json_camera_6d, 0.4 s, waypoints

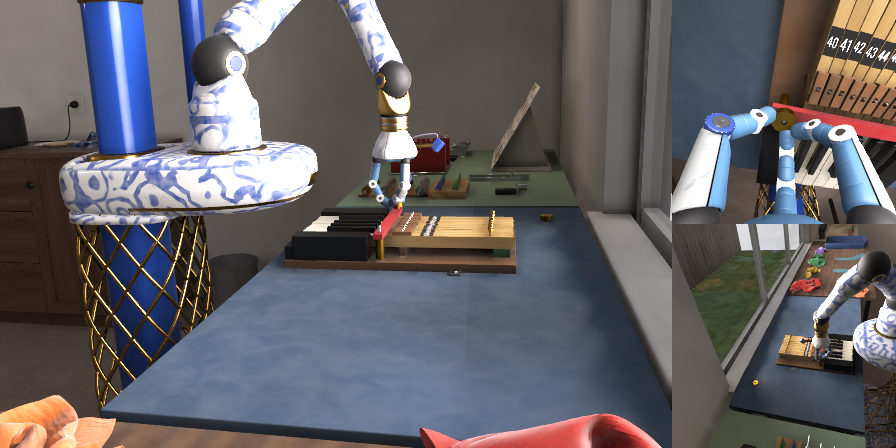R 127 -49 1450, 5 97 24, -53 23 -82, 19, tips 0 -18 145, 0 18 140, -12 11 145. Base. Camera 1137, -5 -97 -23
{"arm": {"position": [0.127, -0.049, 1.450], "rotation": [0.849, 0.087, -0.522, -0.527, 0.227, -0.819], "gripper": 0.019, "thumb": [0.000, -0.018, 0.145], "index": [0.000, 0.018, 0.140], "middle": [-0.012, 0.011, 0.145]}, "base": [0.000, 0.000, 0.000]}

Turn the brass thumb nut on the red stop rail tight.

{"arm": {"position": [0.128, -0.050, 1.451], "rotation": [0.697, 0.136, -0.704, -0.715, 0.203, -0.669], "gripper": 0.007, "thumb": [0.000, 0.003, 0.134], "index": [-0.009, -0.002, 0.132], "middle": [0.011, -0.009, 0.128]}, "base": [0.000, 0.000, 0.001]}
